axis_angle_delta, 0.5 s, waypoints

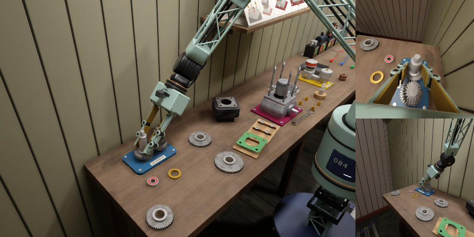R 789 -546 995, 65 -1 -76, -1 -100 0, 46. Base. Camera 1248 126 1680, -56 -60 -57, -73 68 1

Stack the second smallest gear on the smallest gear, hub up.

position: 0.0 0.1 2.6; rotation: -0.16 0.02 -0.99 0.3; gripper: 6.1
